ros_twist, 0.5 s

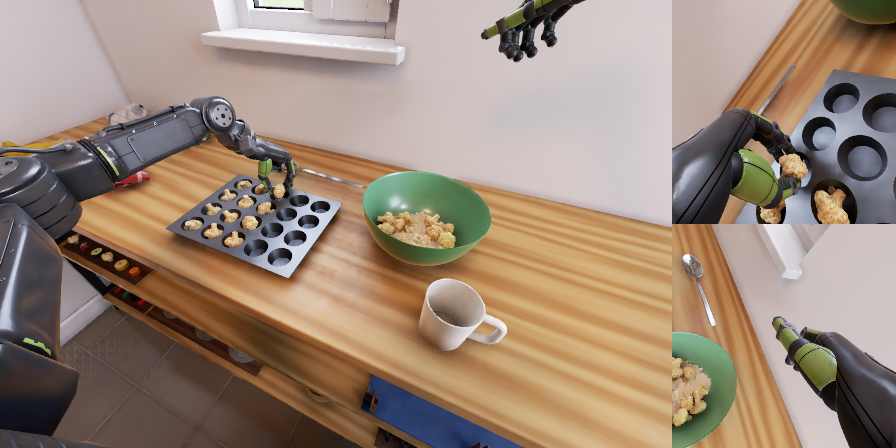R 622 -136 334, 0 -1 -100, 87 49 -1, 0, tips 64 96 80, 23 81 105, 5 84 111, -13 78 105, -32 69 91. L 612 304 47, -1 1 -100, -80 60 1, 20, tips 15 -28 124, 24 -62 125, 7 -63 126, -10 -42 56, -22 -42 51. Base. Head 15 42. Camera 104 23 437, 72 19 -67, 26 -97 0

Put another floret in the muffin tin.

right_twist: {linear: {x: 0.000, y: 0.000, z: 0.000}, angular: {x: 0.00, y: 0.00, z: 0.00}}
right_gripper: {position: 0.000}
right_thumb: {thumb_x: 0.000, thumb_y: 0.000, thumb_z: 0.000}
right_index: {index_x: 0.000, index_y: 0.000, index_z: 0.000}
right_middle: {middle_x: 0.000, middle_y: 0.000, middle_z: 0.000}
right_ring: {ring_x: 0.000, ring_y: 0.000, ring_z: 0.000}
right_little: {little_x: 0.000, little_y: 0.000, little_z: 0.000}
left_twist: {linear: {x: -0.001, y: 0.001, z: -0.012}, angular: {x: 0.00, y: 0.00, z: 0.00}}
left_gripper: {position: 0.029}
left_thumb: {thumb_x: -0.002, thumb_y: 0.035, thumb_z: 0.006}
left_index: {index_x: 0.003, index_y: -0.020, index_z: 0.004}
left_middle: {middle_x: 0.000, middle_y: -0.024, middle_z: 0.005}
left_ring: {ring_x: 0.000, ring_y: 0.000, ring_z: 0.000}
left_little: {little_x: 0.000, little_y: 0.000, little_z: 0.000}
cmd_vel: {linear: {x: 0.000, y: 0.000}, angular: {z: 0.000}}
head: {pan: 0.00, tilt: 0.00}
